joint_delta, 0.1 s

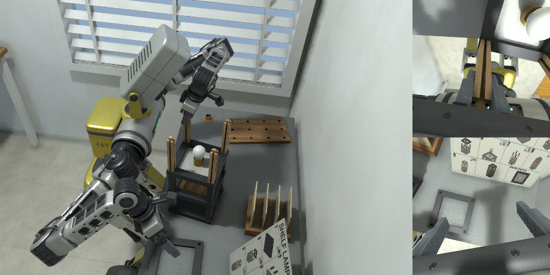R joints 110 116 -62 134 -74 100 -10, 249 -420 332, 50 0 -87, 43 -87 25, 110. L joints 120 19 -75 111 142 -101 -89, 211 34 370, -28 6 -96, -19 -98 0, 22. Torso joints 305. Base. Camera 381 -923 1245, -7 71 -70, 99 14 5

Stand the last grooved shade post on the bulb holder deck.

L500500500500500500500524 B500500500
